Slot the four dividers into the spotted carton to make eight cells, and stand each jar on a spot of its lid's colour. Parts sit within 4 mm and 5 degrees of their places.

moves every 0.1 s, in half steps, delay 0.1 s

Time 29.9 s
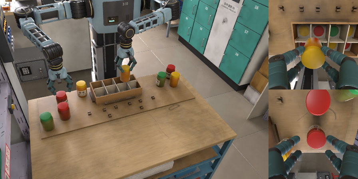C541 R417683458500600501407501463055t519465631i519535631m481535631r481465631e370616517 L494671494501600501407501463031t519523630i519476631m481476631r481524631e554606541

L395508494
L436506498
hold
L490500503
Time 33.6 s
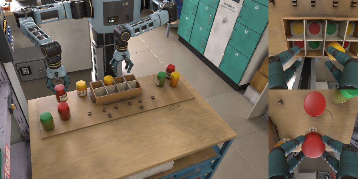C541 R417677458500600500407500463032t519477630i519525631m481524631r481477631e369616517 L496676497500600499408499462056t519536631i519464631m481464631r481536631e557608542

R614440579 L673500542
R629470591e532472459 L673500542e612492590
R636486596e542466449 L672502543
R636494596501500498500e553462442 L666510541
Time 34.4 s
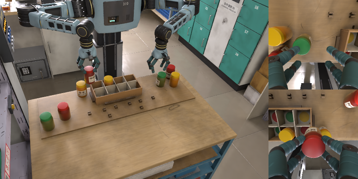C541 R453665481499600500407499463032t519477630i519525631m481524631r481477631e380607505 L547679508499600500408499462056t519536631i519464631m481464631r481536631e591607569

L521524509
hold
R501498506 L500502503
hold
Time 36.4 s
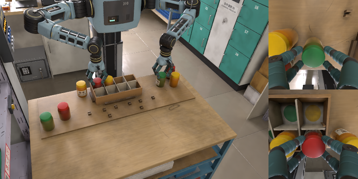C541 R459689487499600501407499463032t519477630i519524631m481524631r481477631e388611499 L553690509500600501407500463043t519530631i519471631m481471631r481530631e593612570

Ri501469487m501469487r501530487
R500502503t499514496i501476491m501476491r501524491 Lt500495500i500505500m500505500r500495500
Rt500505499i500492498m500492498r500508498 L500500503
R500500503t500499500i500501500m500501500r500499500 L499502502t500495500i500505500m500505500r500495500
Rt500497500i500503500m500503500r500497500 Lt500500499i500499500m500505500r500495500
R499496502t500495500i500504500m500504500r500495500 Lt500495499i500506499m500506499r500494499
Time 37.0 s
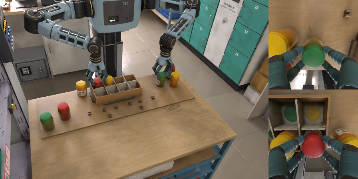C541 R459689487499600501407499463034t519476630i519526631m481526631r481475631e388611499 L553690509500600500407500463037t519526631i519473631m481474631r481526631e593612570

R499476502t500489500i500510500m500510500r500489500 Lt500487496i500519494m500519494r500483495
R494450501t499490501i500510500m500510500r500489500 L500498503t500480493i500531488m500530487r500472488
R468428493t499494501i500506500m500506500r500493500 L500486503
R435424485498500499500i500502500r500498500 L496466502t500486496i500523492m500523492r500479493
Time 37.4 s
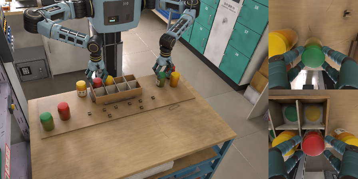C541 R459686487499600501407499463052t519466631i519534631m481534631r481467631e387611499 L553690509500600501407500463033t519524630i519475631m481476631r481524631e592612570

R403452475 L476438499t499485496i500524491m500524491r500478492
R385490471 L447418494t499483494i500527489m500527489r500475490
R399524477 L404416486t499485495i500524491m500524491r500478492
R425540482 L374430480t500483494i500527489m500527489r500475490
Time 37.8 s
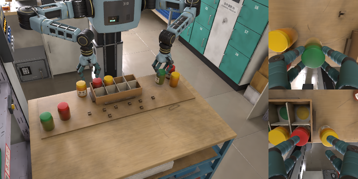C541 R447678483500600500407500463056t518464631i519536631m481536631r481464631e376612509 L550683509500600500407500463033t519524630i519476631m481476631r481523631e592609570

R457536490 L350446477t500481493i500530487m500530487r500472488e426470416
L342456475t499480493i500532486m500531486r500470487
L338460477t499480493
L335460477499500502500
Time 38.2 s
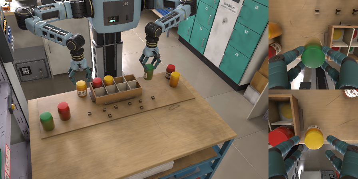C541 R438683480500600501407500463056t518464631i519536631m481536631r481464631e371616515 L529674505501600501407501463032t519524630i519476631m481477631r481523631e582605558

L338462477
L346464479
L370470485
L400476488
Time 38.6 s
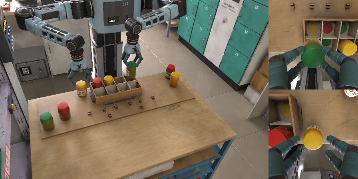C541 R437684480499600500407500463056t518464631i519536631m481536631r481464631e371616515 L503668501501600501407501463032t519524630i519476631m481477631r481523631e564603546

R502498504 L438484495
hold
hold
L499498502
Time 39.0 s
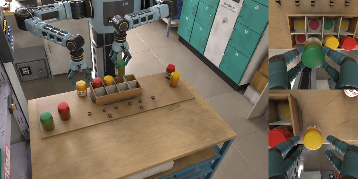C541 R437684480499600500407500463056t518464631i519536631m481536631r481464631e371616515 L490665499500600501407501463032t519524630i519476631m481477631r481523631e554602541

hold
hold
R499518502t500505500i500495500m500495500r500505500 L500518503501500498500
R500536500 L500542503
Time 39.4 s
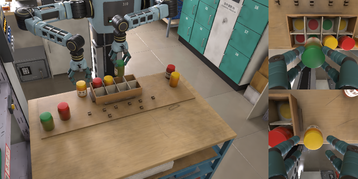C541 R438684481499600500407500463056t518464631i519536631m481536631r481464631e371616515 L490665499500600500407500463032t519524630i519476631m481477631r481523631e553602541

R500540500t500505500i500495500m500495500r500505500 L500570503502500497500
R502530501i500496500m500496500r500504500 L500586503
Rt500509498i500486498m500486498r500514498 L500594503
Rt500504499i500495499m500495499r500505499 L501592506
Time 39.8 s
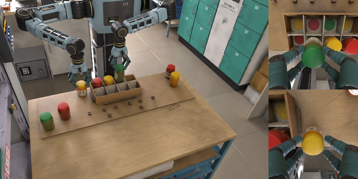C541 R437689480499600501407500463046t518469631i519531631m481531631r481469631e372616514 L490674498501600502407502463032t519524630i519476631m481477631r481523631e552607540

Rt500499500i500502500m500502500r500498500 L502572504
Rt500497501m500505501r500495501 L500550503
Rt500497501i500504501m500504501 L500530503
Ri500502501r500498501 L500518503
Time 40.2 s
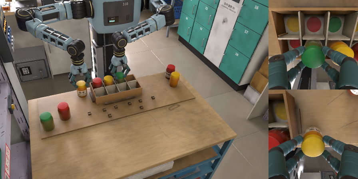C541 R438690480499600500407500463041t519471631i519528630m481528631r481472631e372617514 L490687499502600502407502463032t519524630i519476631m481477631r481523631e551613539

Rt500500499
Rt500501500i500499500r500501500
Ri500499500
hold
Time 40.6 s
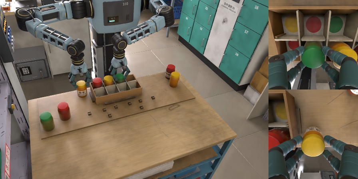C541 R438690480499600500407500463044t519470631i519530631m481530631r481470631e372616514 L490689499501600501407502463032t519524630i519476631m481477631r481523631e550614539

hold
R502502501t500505500i500495500m500495500r500506500 L500502503t499485495i501525490m501525490r501477491
R502504501500498500500 Lt500495499i500509498m500509498r500492498
Rt500503500i500495500m500495500r500506500 L500500503t500501500i500499500m500499500r500501500
R500502500t500499500i500499500m500495500r500502500 L500496503t500503500i500497500m500497500r500503500
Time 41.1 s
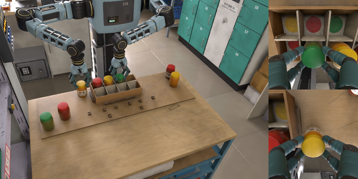C541 R438690480500600500407500462037t519474631i519527631m481526631r481474631e372616514 L490689499501600501407502463034t519524630i519475631m481476631r481524631e550614539

Rt500505498i500493498m500493498r500507498 L500472503t500505500i500496500m500495500r500505500
R502498501t500514496i500481494m500481494r500519494 L509446505499500502500t500511500i500490500m500489500r500511500
R500482503t500521493i500470488m500471488r500531487 L544432509i500490500m500490500r500511500
R500460503 L589436513t499505501i500494500m500494500r500507500
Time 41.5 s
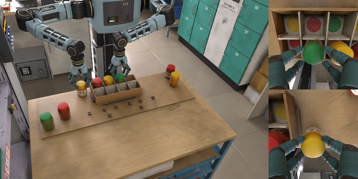C541 R438690480500600501408500462034t519475631i519525631m481524631r481476631e372617514 L490685499501600501407501463049t519533630i519468631m481468631r481531631e551612539

R502418504t500516495i500476491m500476491r500524490 L631456521i500498500
R510384500i500474490m500474490r500525490 L658476525e620476564
R536370493t499517494i500472489m500473489r500527489e517466478 L673490529e620482576
R569378480500500500500t499519493i500469487m500470487r500530487 L679496528500500500500
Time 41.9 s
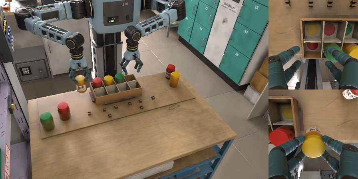C541 R438678480500600500407500462032t519476630i519525631m481524631r481477631e371616515 L509678501500600500407500463055t518535631i519464631m481464631r481536631e566607546

R608414465t499520493i500468486m500469486r500531486 L679500528
R633452457 L680500526
R629480461 L680500526
R607492470 L679502528
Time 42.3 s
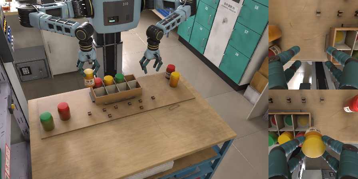C541 R454666474499600501407500462032t519477630i519525631m481524631r481477631e381607504 L537678505500600500407500463055t518535631i519464631m481464631r481536631e584606560

R568496485 L675504530
R535496494 L663510529e547512583
L630526523e532514560
L590540517e517516534
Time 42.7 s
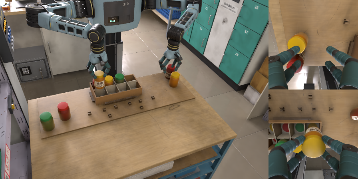C541 R465665471499600501407500462032t519477630i519525631m481524631r481477631e393604496 L564679508499600500407499463055t518535631i519464631m481464631r481536631e595608575

L551536509
hold
R499498502
L502502504
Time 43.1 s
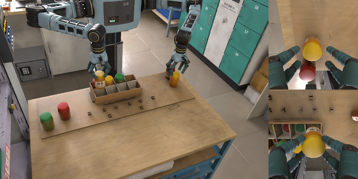C541 R465665471500600501407500462032t519477630i519525631m481524631r481477631e393604496 L573684510500600500407500463055t518535631i519464631m481464631r481536631e597610580

hold
hold
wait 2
R499498502
R498498503
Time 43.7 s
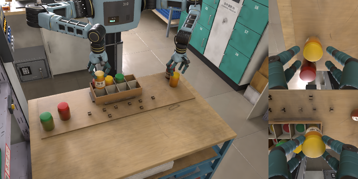C541 R465665471500600500407500462032t519477630i519525631m481524631r481477631e393604496 L573684510500600500407500463055t518535631i519464631m481464631r481536631e597610580

hold
R498498503
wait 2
R500518503 L500518503t500495500i500505500m500505500r500495500
R501542506499502502500 L500534503
R502568507 L500538503t500495500i500505500m500505500
